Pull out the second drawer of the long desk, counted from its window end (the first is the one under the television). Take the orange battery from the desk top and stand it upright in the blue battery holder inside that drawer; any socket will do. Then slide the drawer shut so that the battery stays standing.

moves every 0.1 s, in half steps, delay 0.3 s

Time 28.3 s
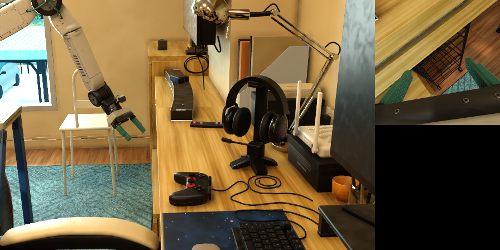C518 R448650683568565467456501410110

hold
hold
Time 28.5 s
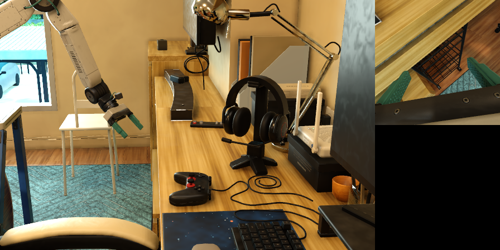C518 R445648683568565467455501410110

hold
hold
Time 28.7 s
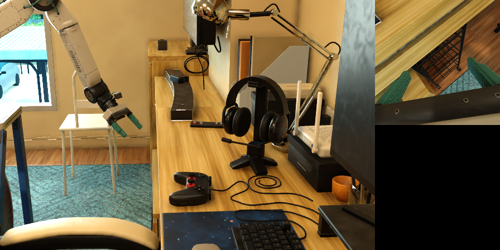C518 R445647683568565467455501411110

hold
hold
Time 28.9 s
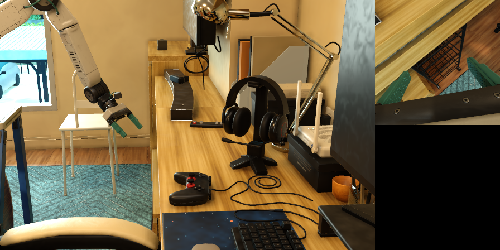C518 R445647683568565467455501411110

hold
hold
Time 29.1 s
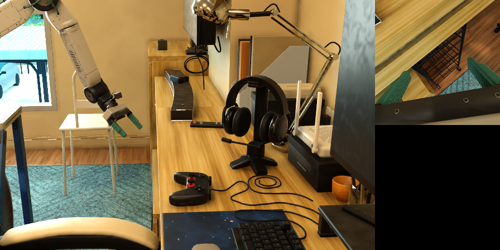C518 R445647683568565467455500411110

hold
hold
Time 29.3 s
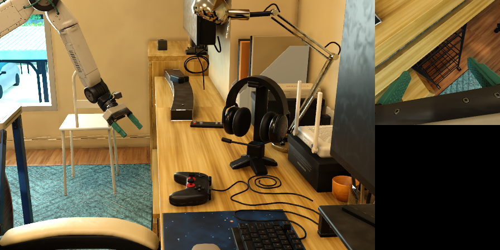C518 R445648683568565467455500411110

hold
hold
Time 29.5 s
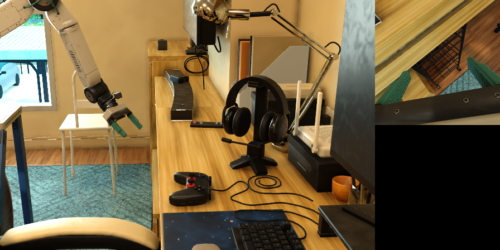C518 R445648683568565467455500411110

done
